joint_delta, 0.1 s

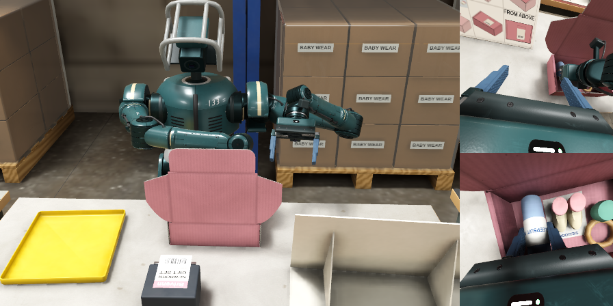R joints 97 -13 -91 60 -106 86 77, 534 135 43, 40 -3 -92, -6 -100 0, 41. L joints 56 74 -22 132 -108 80 38, 455 288 189, 79 -16 -59, -20 -98 0, 107. Torso joints 210. Base. Camera 1671 96 827, -89 1 -45, 2 100 -1

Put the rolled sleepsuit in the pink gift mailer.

R485498490492492486498515
